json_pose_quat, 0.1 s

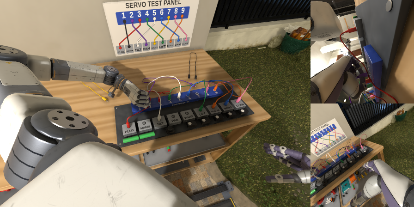R 426 -143 106, -21 82 -53, 98 15 -15, 96, tips 15 -12 123, 21 106 124, 4 106 125, -13 107 122, -28 104 102. L 413 332 56, 70 -57 -42, 61 79 -5, 1, tips 17 -35 106, 19 -57 108, 7 -45 63, -10 -43 56, -22 -42 51. Base. Head 40 50. Camera 109 49 525, 49 41 -77, 64 -77 0
{"right": {"position": [0.426, -0.143, 0.106], "rotation": [0.407, -0.596, -0.640, -0.263], "gripper": 0.096, "thumb": [0.015, -0.012, 0.123], "index": [0.021, 0.106, 0.124], "middle": [0.004, 0.106, 0.125], "ring": [-0.013, 0.107, 0.122], "little": [-0.028, 0.104, 0.102]}, "left": {"position": [0.413, 0.332, 0.056], "rotation": [0.502, 0.260, 0.802, -0.194], "gripper": 0.001, "thumb": [0.017, -0.035, 0.106], "index": [0.019, -0.057, 0.108], "middle": [0.007, -0.045, 0.063], "ring": [-0.010, -0.043, 0.056], "little": [-0.022, -0.042, 0.051]}, "base": [0.000, 0.000, 0.000], "head": [0.696, 0.874]}

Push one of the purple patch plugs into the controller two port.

{"left": {"position": [0.415, 0.333, 0.052], "rotation": [0.501, 0.261, 0.802, -0.193], "thumb": [0.020, -0.052, 0.096], "index": [0.022, -0.040, 0.097], "ring": [-0.011, -0.043, 0.055], "little": [-0.021, -0.042, 0.051]}, "head": [0.694, 0.873]}
